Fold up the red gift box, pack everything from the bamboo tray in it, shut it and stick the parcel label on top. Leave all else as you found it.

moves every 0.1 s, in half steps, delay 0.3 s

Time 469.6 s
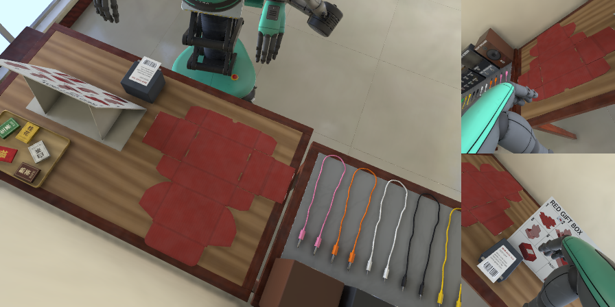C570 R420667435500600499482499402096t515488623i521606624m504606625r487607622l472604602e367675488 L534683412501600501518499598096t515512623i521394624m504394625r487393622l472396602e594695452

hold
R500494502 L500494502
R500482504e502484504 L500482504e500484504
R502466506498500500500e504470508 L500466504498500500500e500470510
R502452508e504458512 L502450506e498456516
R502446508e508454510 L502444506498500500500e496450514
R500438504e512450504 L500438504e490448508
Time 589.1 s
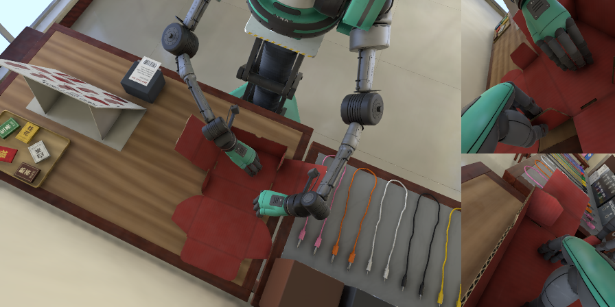C570 R520737329500600499589499455089t515495624i521602625m504596624r488598621l473597606e466686415 L539730288497600491594500466002t515463625i521448626m504444625r488446622l473446609e604680350

Rt501518502i500497501 Lt503473489i499513495m500504497r500503499
R498528502 Lt504468485i498518492m501507497r501505498
Lm501506496r501506497
Li497518492m501507497r501507497
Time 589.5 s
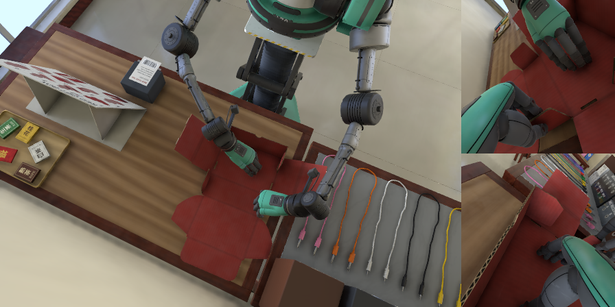C570 R520737329501600499589499455085t515497625i521597627m504597624r488598621l473597606e466686415 L538730288497600491594500466000t515462625i521448626m504446625r487447622l473449610e604680350

R498530502t500519501i500496501 L498502498m500506497r501506497
Rt501521501m499495501
hold
hold
L502496506494500502500
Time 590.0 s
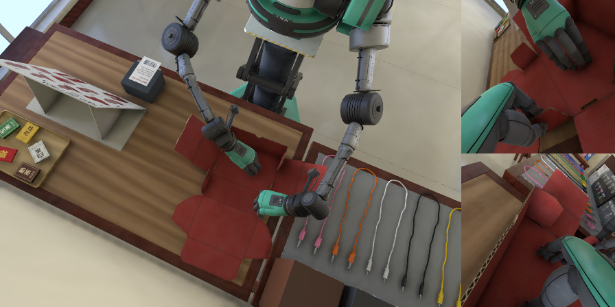C570 R520737329500600499589499455084t515497625i521597627m505597624r488598621l473597606e466686415 L538730288497600491594500466000t515461624i522449626m505448624r487447622l473451609e604680350

Rt501519501 L506488516486500504500
Rt501517501i500498500 L511486524482500506500
Rt500516501m500496501 L513486528484500508500
Rt500515501i500499500m499497501 L513488532484500508500i497518491r500504498e569518522
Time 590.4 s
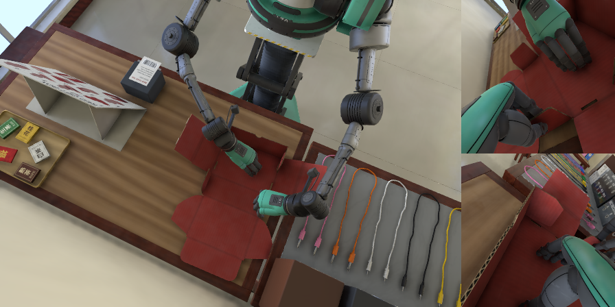C570 R520737329500600499589499455082t515499625i521596627m504596624r488598621l473597606e466686415 L538730288497600491594500466000t515461624i522449626m504448624r488447622l473451609e605680351

Rt500514501i500501500 L513488534484500508500
Rt501513501i499502500 L511492534484500508500
Rt501512501 L511496534484500508500
Rt500511501i499501500m499498501 L511500534484500508500t506469485r501503499
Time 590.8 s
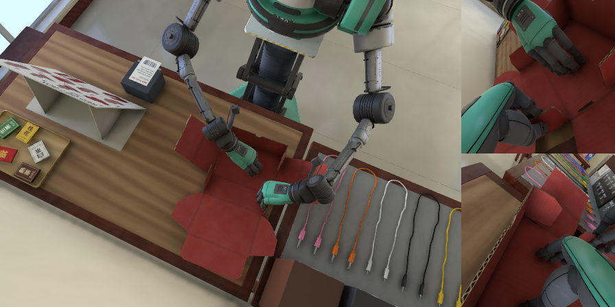C570 R521737329500600499589499455080t515499625i522594628m506595624r488598621l473597606e466686415 L541727293492597477594500466000t515461624i522449626m504448624r488448621l473451609e619686355

Rt500510501i499502500 L511504536486500508500
L513510536486500508500
Rt500509501m498498501 L513514536486500506500
L513520532484500506500
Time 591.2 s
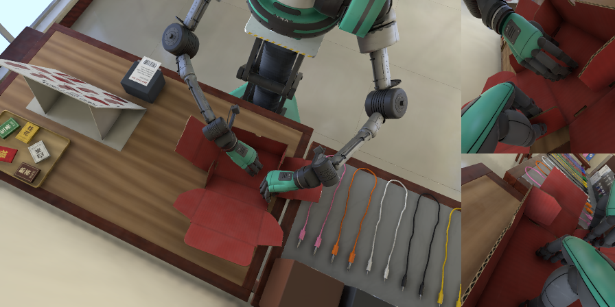C570 R521737330500600499590499455080t515500625i522595627m506595624r488598621l473597606e466686415 L543726299487593465594500466000t513461624i520449626m504448624r487449621l473451609e630688361

L511524530484500506500t508469485i499519491m500504498r500502499
L511530530486500506500
L509532526488500506500
L506528518492500504500
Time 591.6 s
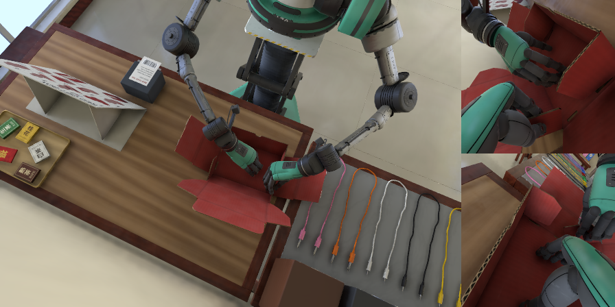C570 R521737330500600499589499455080t515500625i522595627m505595624r488598621l473597606e466686415 L545727304482587453594501466000t513461624i520449626m504448624r488448621l473451609e640689367

Lt509469485i499520490l500502499
hold
hold
L500516502500500500500t509470486i498520491m500504499l501500500
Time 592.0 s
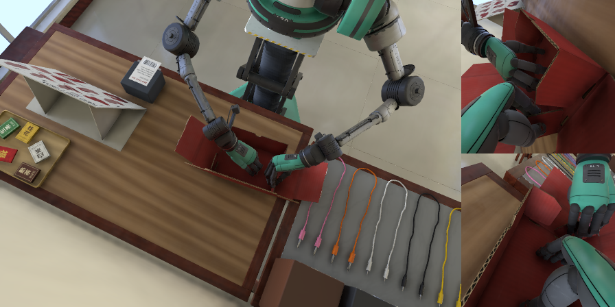C570 R521737330500600499589499455080t514500625i522595627m505596624r488598621l473597606e466686415 L546729309478580444594502466000t513460624i520448626m504448624r487448621l472451609e646690373

L502518504496500500500t509472487i498519491r501501500
L502520506492500502500t509473488i498519492m500503499
L502518506492500502500t509475489
L502518506492500504500i499519492
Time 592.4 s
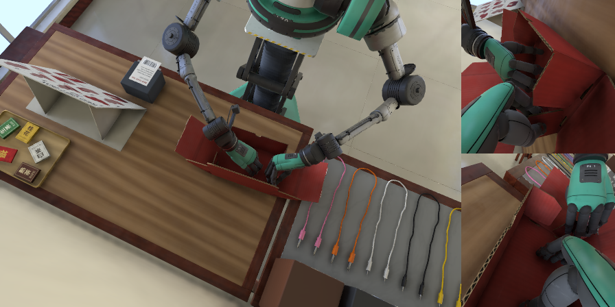C570 R521737330500600499589499455080t514500625i522596627m505596624r488598621l473597606e466686415 L547730309477579442594502466000t513460624i521448626m504448624r487448621l472452609e647690373

L502516506492500504500t509476490i499518492
L502514504
L500512502500500500500
L500510500
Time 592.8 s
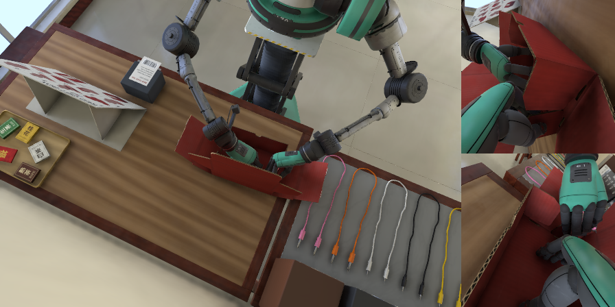C570 R521737330500600499589499455080t514500625i522596627m505596624r488598621l473597606e466686415 L547731310476574437594501465000t514460624i520448626m504448624r488448621l472452609e649690376

hold
hold
R492492500 L500508500
R490454502
